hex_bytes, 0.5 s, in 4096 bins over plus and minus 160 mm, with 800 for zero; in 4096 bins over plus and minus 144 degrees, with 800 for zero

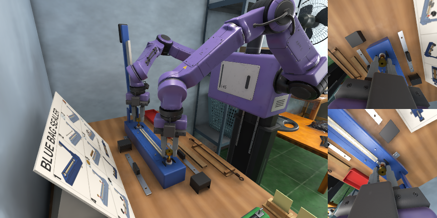R -106 323 683, 0 100 0, -99 0 12, 24. L 28 324 445, 1 100 0, -99 1 12, 24. Base. Camera 1231, 1 37 93, 100 -3 0

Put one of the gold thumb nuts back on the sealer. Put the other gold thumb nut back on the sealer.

7FF808810800800800DA37FF80380D800800800DA1800800800
